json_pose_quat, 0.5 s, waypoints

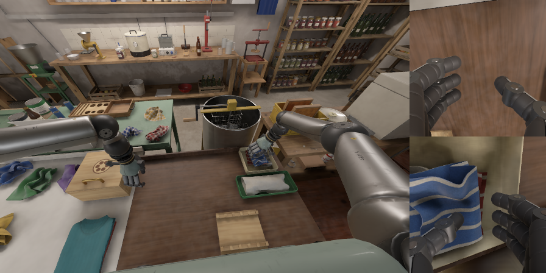R 616 -381 67, 0 35 -94, -1 94 35, 33, tips 0 -26 145, 23 25 147, 0 25 147, -23 25 147. L 467 257 186, -1 0 -100, 98 -18 0, 40, tips 0 30 145, 23 -28 147, 0 -28 147, -23 -28 147. Base. Camera 136 -9 779, 68 -8 -73, -11 -99 0
{"right": {"position": [0.616, -0.381, 0.067], "rotation": [0.003, -0.003, 0.984, 0.179], "gripper": 0.033, "thumb": [0.000, -0.026, 0.145], "index": [0.023, 0.025, 0.147], "middle": [0.000, 0.025, 0.147], "ring": [-0.023, 0.025, 0.147]}, "left": {"position": [0.467, 0.257, 0.186], "rotation": [0.001, -0.767, -0.641, 0.003], "gripper": 0.040, "thumb": [0.000, 0.030, 0.145], "index": [0.023, -0.028, 0.147], "middle": [0.000, -0.028, 0.147], "ring": [-0.023, -0.028, 0.147]}, "base": [0.000, 0.000, 0.000]}

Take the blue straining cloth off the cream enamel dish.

{"right": {"position": [0.616, -0.375, 0.071], "rotation": [0.001, -0.004, 0.981, 0.194], "gripper": 0.041, "thumb": [0.000, -0.030, 0.145], "index": [0.023, 0.028, 0.147], "middle": [0.000, 0.028, 0.147], "ring": [-0.023, 0.028, 0.147]}, "left": {"position": [0.466, 0.257, 0.186]}}
